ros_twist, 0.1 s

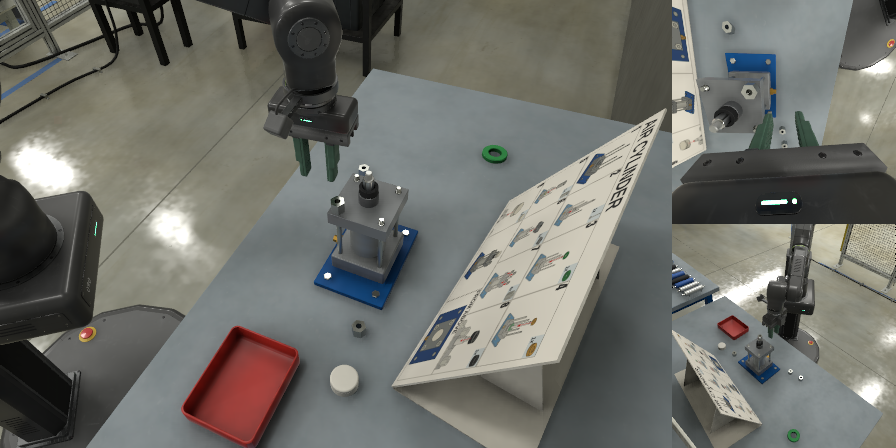R 577 -89 174, 0 1 -100, -85 53 0, 31. Base. Camera 501 -616 660, 12 64 -76, 97 -23 -4

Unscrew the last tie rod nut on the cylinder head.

twist: {linear: {x: 0.036, y: -0.143, z: 0.049}, angular: {x: 0.03, y: -0.01, z: -1.53}}
gripper: {position: 0.031}
cmd_vel: {linear: {x: 0.000, y: 0.000}, angular: {z: 0.00}}
